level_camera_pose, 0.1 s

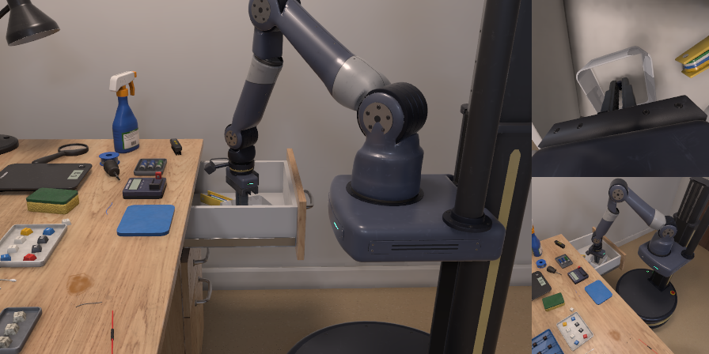R -59 642 1340, 0 100 0, -45 0 89, 9. Camera 683, 0 37 93, 100 -1 0
R485661585500600500455500589009

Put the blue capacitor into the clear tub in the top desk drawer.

R485665585500600500455500589006
